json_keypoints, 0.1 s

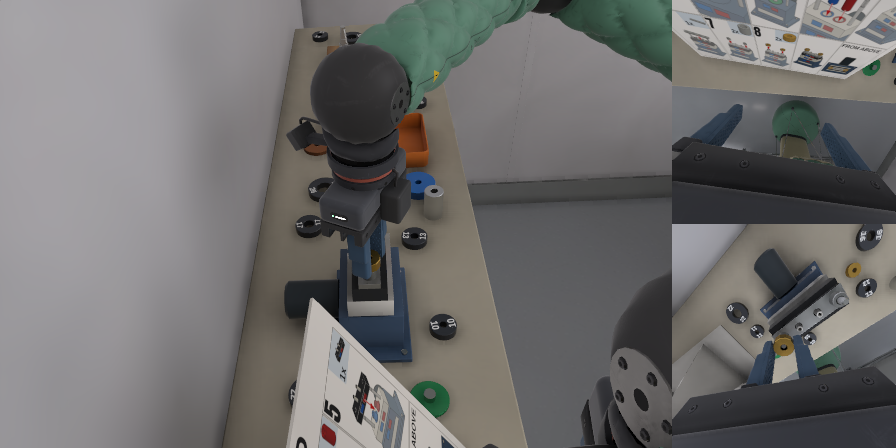R 742 -50 161, 0 0 -100, -31 -95 0, 27. L 553 263 233, 0 0 -100, 0 -100 0, 110. Camera 666 402 633, 18 -72 -67, -98 -17 -8
{"right": {"points": [742.5, -50.5, 280.6, 749.2, -28.2, 160.6, 734.9, -72.6, 160.6]}, "left": {"points": [553.2, 263.2, 353.3, 553.1, 198.4, 233.2, 553.0, 328.4, 233.4]}}

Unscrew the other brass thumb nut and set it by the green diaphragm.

{"right": {"points": [743.6, -50.1, 283.1, 741.9, -40.4, 163.1, 744.3, -60.3, 163.1]}, "left": {"points": [553.0, 263.2, 353.1, 553.0, 198.5, 232.9, 552.8, 328.5, 233.2]}}
